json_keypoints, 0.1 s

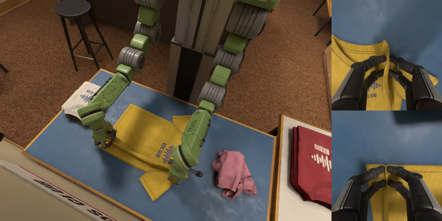R 576 -177 834, 0 0 -100, -100 -1 0, 3, tips 18 -11 144, 18 7 143, -18 9 143, -18 -9 144. L 570 187 833, 1 0 -100, 100 2 1, 4, tips 18 12 144, 18 -8 143, -18 -9 144, -18 9 144. Base. Camera 754 165 1615, -50 -18 -85, -42 91 6
{"right": {"points": [576.0, -177.7, 953.6, 587.2, -177.2, 833.6, 564.5, -177.5, 833.6], "thumb": [18.4, -11.1, 143.7], "index": [18.4, 7.5, 142.6], "middle": [-18.4, 8.5, 143.2], "ring": [-18.4, -9.0, 143.6]}, "left": {"points": [569.3, 186.3, 953.1, 582.2, 186.8, 833.2, 558.4, 186.5, 833.0], "thumb": [18.4, 11.6, 144.1], "index": [18.4, -8.1, 143.1], "middle": [-18.4, -9.1, 143.6], "ring": [-18.4, 9.1, 143.5]}, "base": [0.0, 0.0, 0.000]}

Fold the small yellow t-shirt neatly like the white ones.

{"right": {"points": [576.2, -177.8, 950.9, 590.1, -177.2, 830.8, 561.1, -177.6, 830.9], "thumb": [18.4, -12.6, 145.6], "index": [18.4, 12.2, 145.3], "middle": [-18.4, 11.8, 145.5], "ring": [-18.4, -12.2, 144.9]}, "left": {"points": [569.3, 186.5, 948.8, 583.7, 187.0, 828.8, 555.6, 186.6, 828.7], "thumb": [18.4, 13.7, 146.3], "index": [18.4, -11.3, 145.7], "middle": [-18.4, -11.3, 145.7], "ring": [-18.4, 11.3, 145.7]}}
